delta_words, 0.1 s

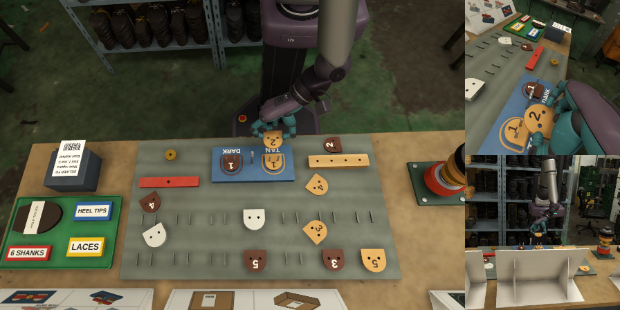R 66 661 327, -2 94 -34, -100 -1 5, 28, tips 17 18 108, 16 77 108, 6 44 63, -10 43 56, -22 42 51. Base. Camera 1634, -6 92 39, 100 7 0

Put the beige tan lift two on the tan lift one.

R right 8 down 2 away 6 tipaway 0 close 15t500513496i502484495m500500500r500500500l500500500 B500500500
